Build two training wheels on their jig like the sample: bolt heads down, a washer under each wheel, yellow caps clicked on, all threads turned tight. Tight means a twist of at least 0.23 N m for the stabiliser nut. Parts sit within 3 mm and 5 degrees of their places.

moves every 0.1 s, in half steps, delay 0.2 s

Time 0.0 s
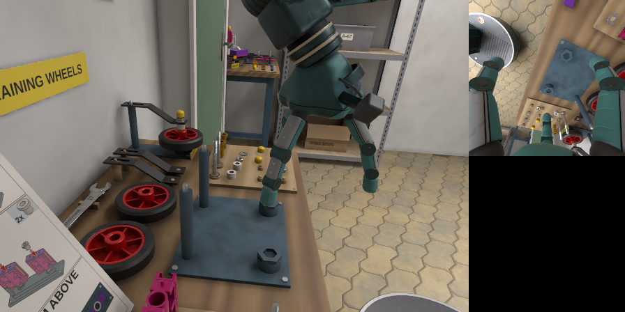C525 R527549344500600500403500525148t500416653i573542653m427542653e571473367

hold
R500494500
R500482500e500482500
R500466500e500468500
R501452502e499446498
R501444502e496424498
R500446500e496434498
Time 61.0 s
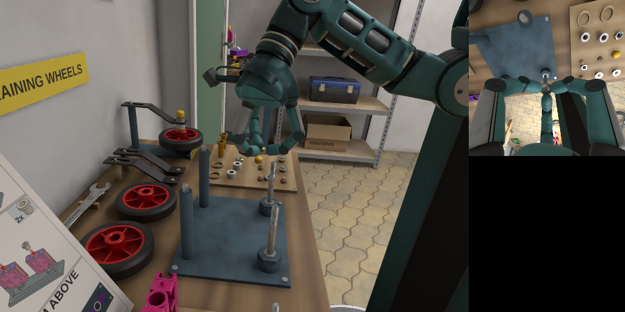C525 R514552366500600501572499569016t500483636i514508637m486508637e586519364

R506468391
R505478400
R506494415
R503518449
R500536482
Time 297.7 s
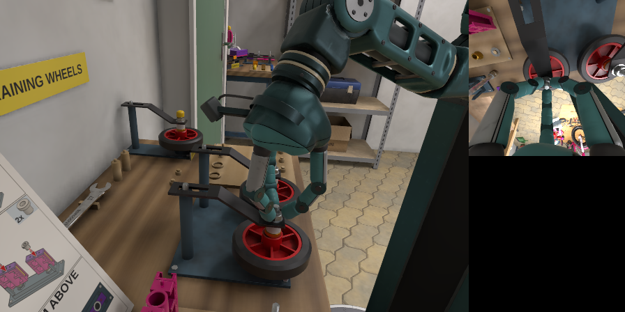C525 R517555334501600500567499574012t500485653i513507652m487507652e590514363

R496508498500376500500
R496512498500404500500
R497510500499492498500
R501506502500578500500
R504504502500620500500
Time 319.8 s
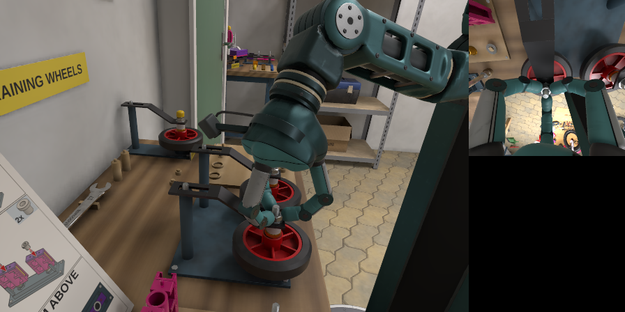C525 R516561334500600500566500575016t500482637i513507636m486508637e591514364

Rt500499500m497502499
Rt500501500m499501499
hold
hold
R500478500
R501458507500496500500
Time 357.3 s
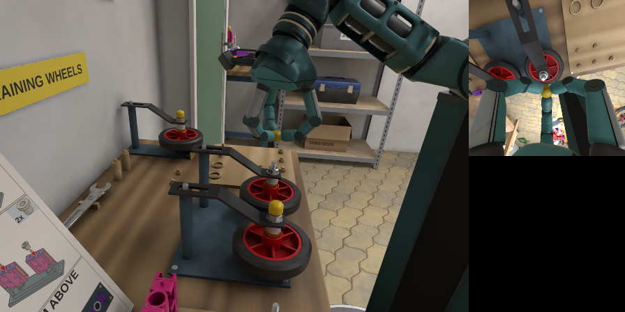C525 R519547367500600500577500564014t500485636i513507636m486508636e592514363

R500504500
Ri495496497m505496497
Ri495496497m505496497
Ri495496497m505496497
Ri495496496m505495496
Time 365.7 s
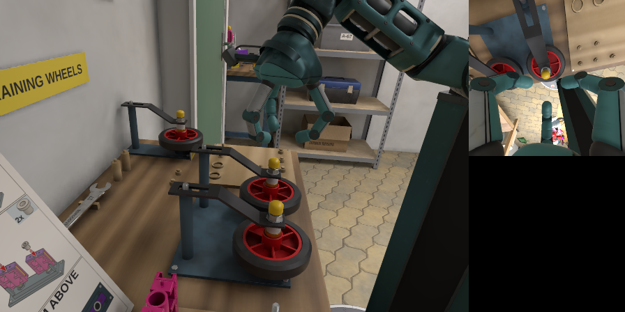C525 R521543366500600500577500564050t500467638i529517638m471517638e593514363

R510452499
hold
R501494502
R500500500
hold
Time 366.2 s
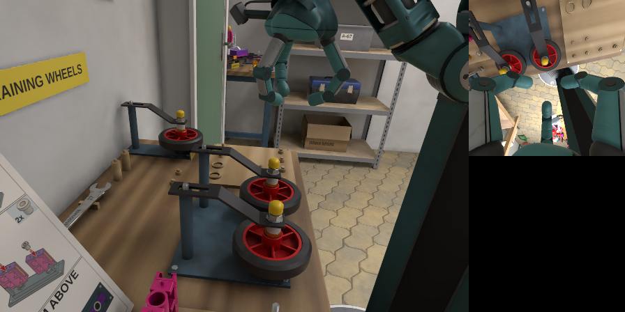C525 R524530366500600500577500564050t500467638i529517638m471517638e587514364

hold
hold
hold
hold
hold
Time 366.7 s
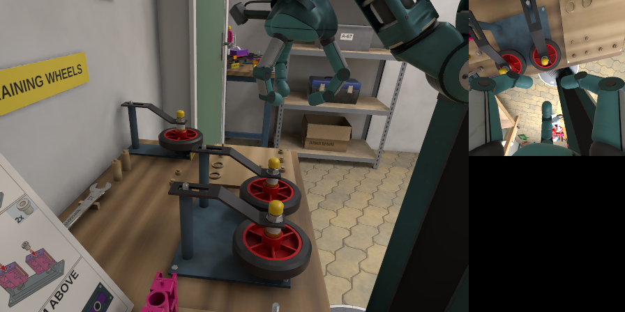C525 R523530366500600500577500564050t500467638i529517638m471517638e586514364

hold
hold
hold
hold
hold
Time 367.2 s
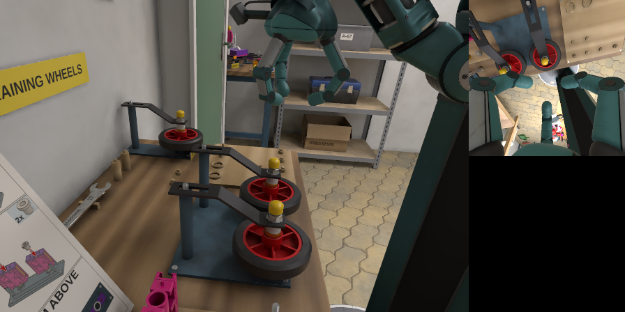C525 R523530366500600500577500564050t500467638i529517638m471517638e586514364

done
